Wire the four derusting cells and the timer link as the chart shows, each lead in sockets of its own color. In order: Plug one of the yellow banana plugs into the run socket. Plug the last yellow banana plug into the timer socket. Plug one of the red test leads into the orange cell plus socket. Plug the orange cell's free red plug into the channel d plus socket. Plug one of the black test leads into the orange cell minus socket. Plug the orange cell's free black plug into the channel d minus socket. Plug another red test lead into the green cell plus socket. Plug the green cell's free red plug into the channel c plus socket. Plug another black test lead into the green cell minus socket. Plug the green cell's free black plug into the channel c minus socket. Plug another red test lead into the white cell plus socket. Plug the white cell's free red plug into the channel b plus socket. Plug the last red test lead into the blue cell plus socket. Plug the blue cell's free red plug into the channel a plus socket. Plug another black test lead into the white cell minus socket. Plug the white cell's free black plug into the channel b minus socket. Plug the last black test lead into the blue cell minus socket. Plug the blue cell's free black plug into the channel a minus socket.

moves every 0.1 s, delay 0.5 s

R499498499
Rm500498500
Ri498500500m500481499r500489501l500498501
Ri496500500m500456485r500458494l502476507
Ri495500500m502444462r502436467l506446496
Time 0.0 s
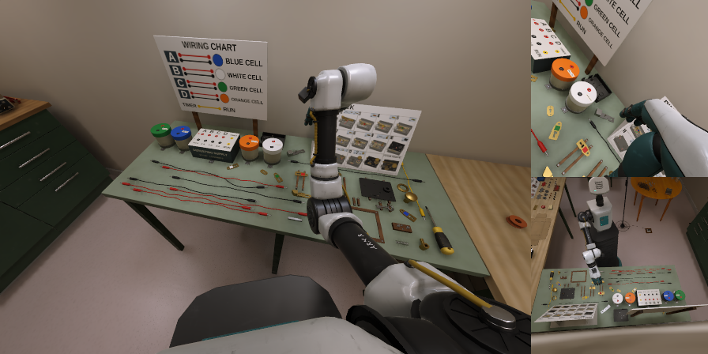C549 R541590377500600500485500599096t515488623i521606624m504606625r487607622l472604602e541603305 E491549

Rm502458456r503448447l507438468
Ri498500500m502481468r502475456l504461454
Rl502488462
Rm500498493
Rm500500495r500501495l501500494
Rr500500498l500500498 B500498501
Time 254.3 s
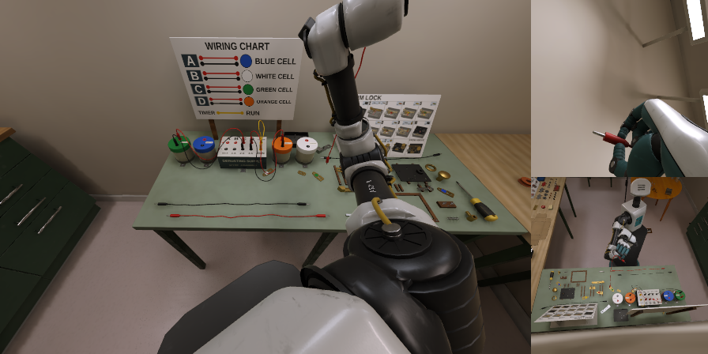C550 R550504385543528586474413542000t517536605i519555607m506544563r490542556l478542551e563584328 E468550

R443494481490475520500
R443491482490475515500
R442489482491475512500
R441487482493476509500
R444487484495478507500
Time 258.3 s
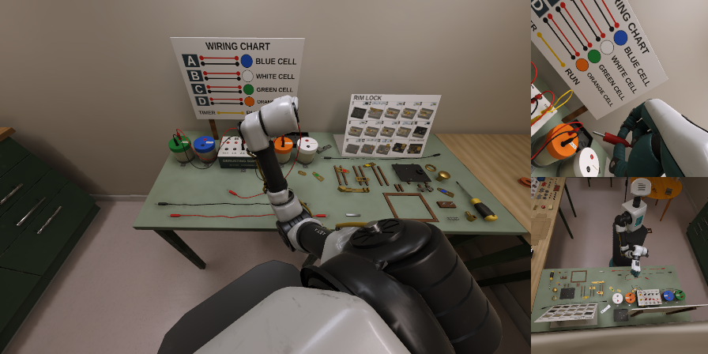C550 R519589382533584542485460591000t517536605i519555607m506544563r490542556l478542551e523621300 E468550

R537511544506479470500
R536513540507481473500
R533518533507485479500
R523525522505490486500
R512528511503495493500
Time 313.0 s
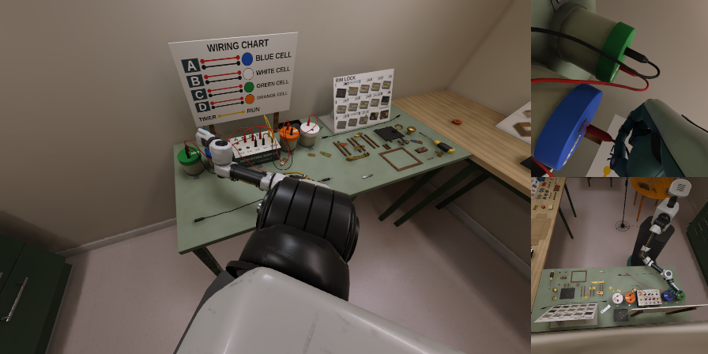C550 R441625414509527596400501509000t517539605i520548606m507544571r490540563l479539557e528612326 E432550

R502503503i507475476m500500497l500501498
R501498503r500501498
R501497502m500501498
Rr499501499l500501499
Rr499501499
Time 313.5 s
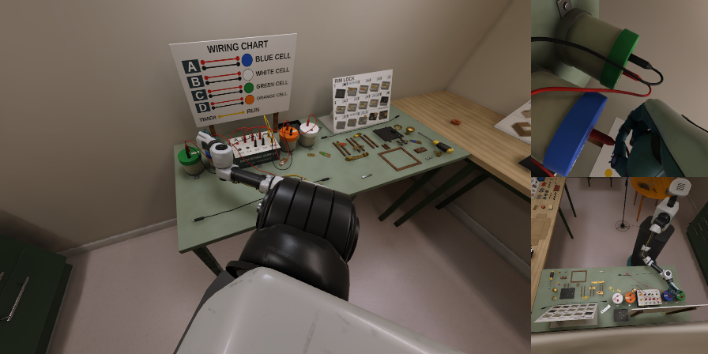C550 R440627415508526596400500508000t517541605i520549607m507544566r490541558l479540553e526614326 E432550

hold
hold
R500499500
R499497500t504520485i505482483m499499502r500500502l500500501
Rt501502497i500502496m499499505r501497503l501498505
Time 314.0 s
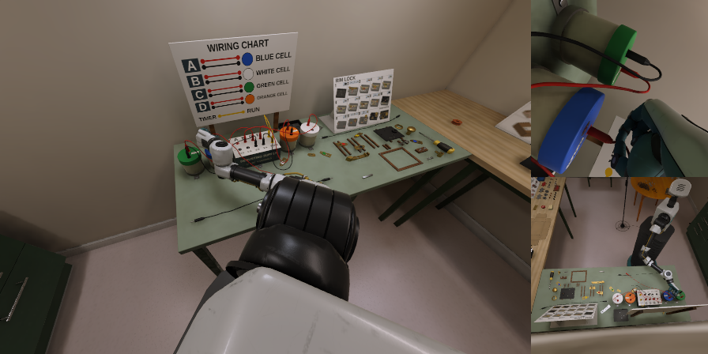C550 R441626414508528596400500508000t517541605i520549607m507545563r490542556l478541551e528613326 E432550

R499497499t499484501i497522500m499500507r500498506l501497506
R499497496t499479502i497525501m500499509r500498508l501498506
R499495492t500478502i497523502
R498493485t500489501i499510500r500500504l500500503
R498490478t500497499i500502500m500500502
R498488472498500500500
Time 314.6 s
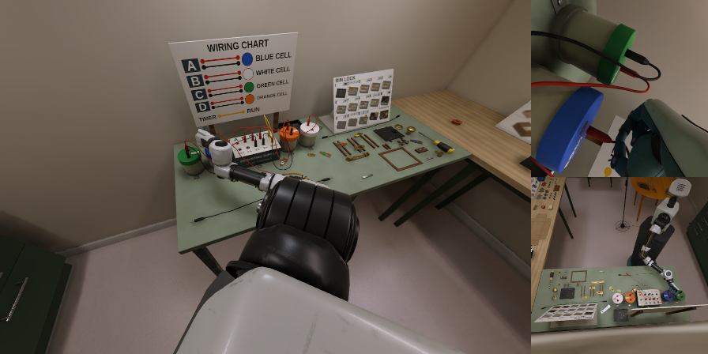C550 R440626414509528596400501509000t517540605i519550607m506544565r490542557l478541552e528613326 E432550

R500487466496500501500
R503487457495500501500i500499500
R508489450493500501500
R513495449487501498500
R515502452481501494500
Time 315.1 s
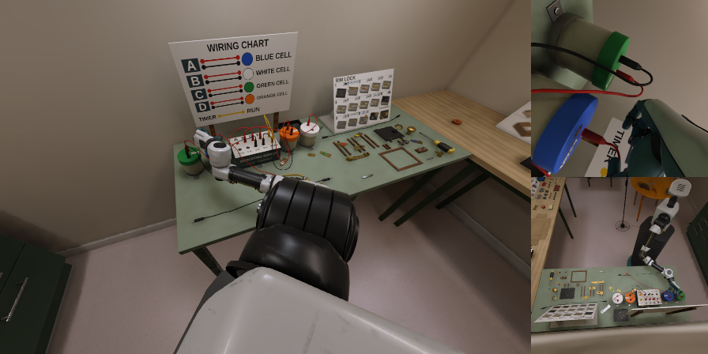C550 R440624410509527596400501509027t516518607i516576607m506543574r490540565l478539559e529614324 E432550

R514512462475500486500
R512520470473497479500
R511524475472492474500
R512526474472488472500
R513524472472483472500
